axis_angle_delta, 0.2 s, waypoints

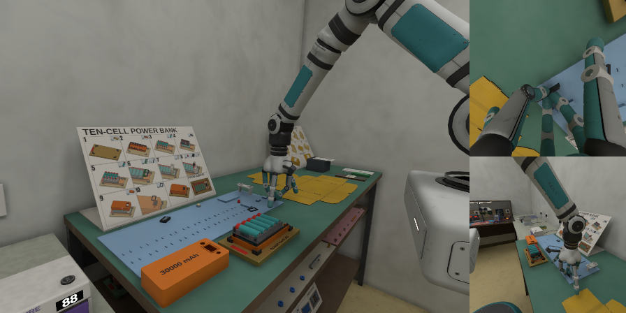R 519 -223 37, 0 0 -100, 100 -10 0, 2, tips 0 -9 146, 95 -31 143, 6 7 148, -6 7 148, -98 -32 141. Base. Camera 221 526 305, 53 -83 -16, -84 -54 3

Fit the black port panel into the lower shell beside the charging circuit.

position: -3.0 6.4 1.0; rotation: 0.04 -0.01 -1.00 34.2; gripper: 0.0; thumb: 0.0 0.6 -0.3; index: 0.4 -0.1 -0.3; middle: -0.5 -0.6 -0.5; ring: 0.6 -0.7 -0.5; little: 0.8 0.3 0.5
base: 0.0 0.0 0.0
